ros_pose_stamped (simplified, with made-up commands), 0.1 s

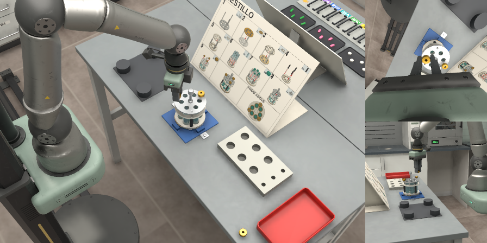R 405 -95 1012, 0 -1 -100, 79 62 0, 21. Base. Camera -67 -767 2004, 35 47 -81, 81 -59 0
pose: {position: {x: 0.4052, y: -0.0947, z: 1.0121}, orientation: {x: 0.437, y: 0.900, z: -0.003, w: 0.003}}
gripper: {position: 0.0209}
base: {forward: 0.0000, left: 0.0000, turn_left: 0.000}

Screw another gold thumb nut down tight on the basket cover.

pose: {position: {x: 0.4245, y: -0.0691, z: 0.9974}, orientation: {x: 0.304, y: 0.953, z: 0.000, w: -0.001}}
gripper: {position: 0.0155}
base: {forward: 0.0000, left: 0.0001, turn_left: 0.000}
